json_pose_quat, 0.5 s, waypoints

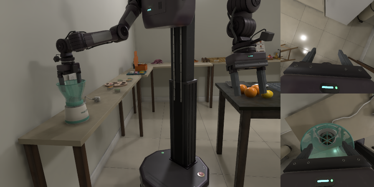R 603 -158 186, 0 -2 -100, -91 -42 1, 101. L 293 577 216, 19 29 -94, 85 -53 1, 76. Base. Camera 909 792 383, -60 -75 -26, -77 64 -6
{"right": {"position": [0.603, -0.158, 0.186], "rotation": [0.008, 0.843, -0.538, 0.004], "gripper": 0.101}, "left": {"position": [0.293, 0.577, 0.216], "rotation": [0.082, -0.861, -0.477, -0.155], "gripper": 0.076}, "base": [0.000, 0.000, 0.000]}

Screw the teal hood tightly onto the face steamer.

{"right": {"position": [0.600, -0.154, 0.178], "rotation": [0.005, 0.423, -0.906, -0.004], "gripper": 0.105}, "left": {"rotation": [0.081, -0.861, -0.477, -0.154]}}
